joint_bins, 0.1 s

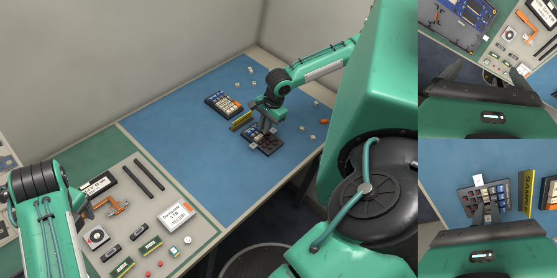R joints -19 59 -26 119 41 -66 -25, 300 -362 59, 4 8 -100, 90 -44 0, 15. L joints 46 50 -52 103 64 -97 42, 560 309 257, 0 0 -100, 0 -100 0, 110. Torso joints 871. Base. Camera 214 487 943, 21 -62 -76, -92 -39 6

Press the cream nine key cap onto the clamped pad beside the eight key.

128 128 128 128 128 128 128 0 128 128 128 128 128 128 128 255 128 128 128 128
